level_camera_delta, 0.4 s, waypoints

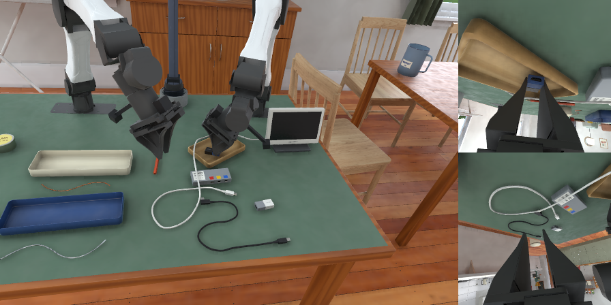R -116 439 550, 53 82 -22, 38 0 92, 24. L 18 539 700, -55 82 12, -22 0 -98, 21. Camera 558, 6 61 79, 100 -9 0

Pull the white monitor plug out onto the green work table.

R500500500 L500500500500500500515
